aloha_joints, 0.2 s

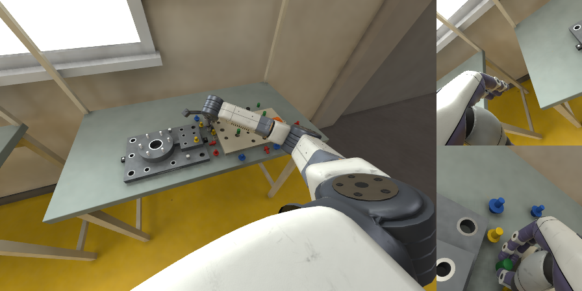R joints 49 41 -52 97 28 -83 62, 627 -254 21, 0 0 -100, 94 -34 0, 9, tips 15 33 124, 24 57 125, 6 58 125, -10 40 65, -21 39 59. L joints -7 83 53 127 91 -100 32, 373 399 325, 0 0 -100, -100 0 0, 96, tips 15 12 123, 21 -106 124, 4 -106 125, -13 -107 122, -28 -104 102. Torso joints 687. Base. Head -28 50. Camera 118 -36 542, 56 -30 -77, -47 -88 0
[-0.130, 1.452, 0.926, 2.217, 1.592, -1.738, 0.558, 1.00, 0.015, 0.012, 0.123, 0.021, -0.106, 0.124, 0.004, -0.106, 0.125, -0.013, -0.107, 0.122, -0.028, -0.104, 0.102, 0.847, 0.709, -0.903, 1.688, 0.483, -1.446, 1.081, 0.09, 0.015, 0.033, 0.124, 0.024, 0.057, 0.125, 0.006, 0.058, 0.125, -0.010, 0.040, 0.065, -0.021, 0.039, 0.059, 0.687, 0.000, 0.000, 0.000, -0.493, 0.875]

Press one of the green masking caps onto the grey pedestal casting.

[-0.130, 1.452, 0.926, 2.217, 1.592, -1.738, 0.558, 1.00, 0.015, 0.012, 0.123, 0.021, -0.106, 0.124, 0.004, -0.106, 0.125, -0.013, -0.107, 0.122, -0.028, -0.104, 0.102, 0.847, 0.709, -0.903, 1.688, 0.483, -1.446, 1.082, 0.00, 0.016, 0.045, 0.121, 0.022, 0.051, 0.124, 0.006, 0.054, 0.123, -0.010, 0.040, 0.063, -0.020, 0.039, 0.056, 0.687, 0.000, 0.000, 0.000, -0.492, 0.875]
